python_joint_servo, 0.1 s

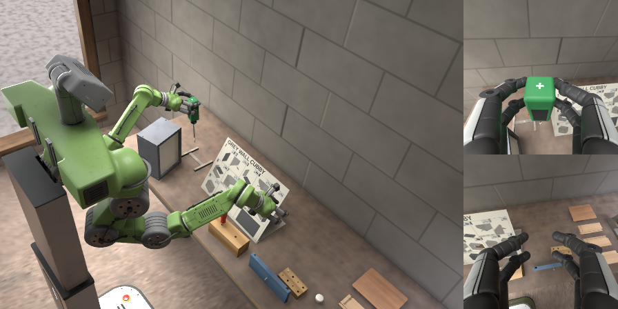R joints 30 -35 96 63 44 -98 103, 551 -396 1190, 69 -13 -71, -17 -99 1, 37, tips 18 -27 147, 18 26 147, -18 27 147, -18 -26 147. L joints 11 -29 86 71 43 -78 95, 641 229 1254, 89 -16 -43, -17 -99 1, 35, tips 19 24 146, 18 -27 146, -18 -26 146, -18 25 146. Torso joints 824. Base. Camera -284 -954 2340, 53 52 -67, 75 -65 8
right.servo_j([0.531, -0.608, 1.681, 1.102, 0.776, -1.716, 1.799])
right.gripper.move(0.037)
right.move_thumb(0.018, -0.027, 0.147)
right.move_index(0.018, 0.026, 0.147)
right.move_middle(-0.018, 0.027, 0.147)
right.move_ring(-0.018, -0.026, 0.147)
left.servo_j([0.191, -0.513, 1.509, 1.244, 0.745, -1.367, 1.650])
left.gripper.move(0.035)
left.move_thumb(0.019, 0.024, 0.146)
left.move_index(0.018, -0.027, 0.146)
left.move_middle(-0.018, -0.026, 0.146)
left.move_ring(-0.018, 0.025, 0.146)
torso.move(0.824)
base.move(0.000, 0.000, 0.000)

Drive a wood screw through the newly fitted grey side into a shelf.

right.servo_j([0.546, -0.598, 1.676, 1.091, 0.789, -1.715, 1.788])
right.gripper.move(0.038)
right.move_ring(-0.018, -0.027, 0.147)
left.servo_j([0.176, -0.518, 1.513, 1.250, 0.727, -1.367, 1.662])
left.gripper.move(0.020)
left.move_thumb(0.018, -0.012, 0.127)
left.move_index(0.017, 0.025, 0.114)
left.move_middle(-0.019, 0.025, 0.113)
left.move_ring(-0.019, -0.024, 0.116)
base.move(0.000, 0.016, 0.000)
